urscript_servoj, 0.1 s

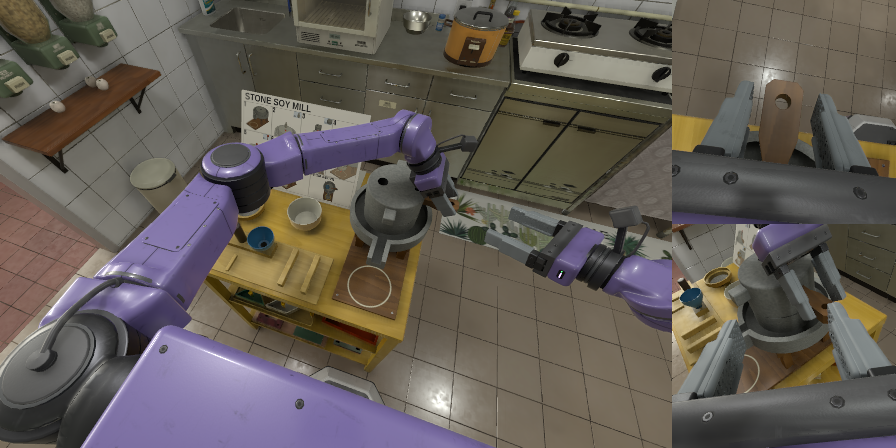R joints 70 91 99 129 139 24 -73, 476 -188 309, 51 80 -31, 84 -54 0, 70. L joints 84 10 90 61 96 67 -67, 586 -109 219, -2 -64 -77, -100 2 0, 50. Torso joints 820. Base. Head 18 56. Camera 118 22 724, 53 17 -83, 31 -95 0
servoj([1.2183, 1.5922, 1.7220, 2.2518, 2.4283, 0.4142, -1.2677]) # right
rq_move(65) # right
servoj([1.4642, 0.1715, 1.5702, 1.0677, 1.6719, 1.1750, -1.1778]) # left
rq_move(120) # left
set_torso([0.820])
set_base([0.000, 0.000, 0.0000])
set_head([0.3157, 0.9761])

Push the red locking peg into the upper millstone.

servoj([1.2184, 1.5928, 1.7222, 2.2531, 2.4270, 0.4134, -1.2660]) # right
servoj([1.5191, 0.2224, 1.5831, 1.1279, 1.6774, 1.2194, -1.1598]) # left
set_base([0.000, 0.000, -0.0005])
set_head([0.3141, 0.9760])
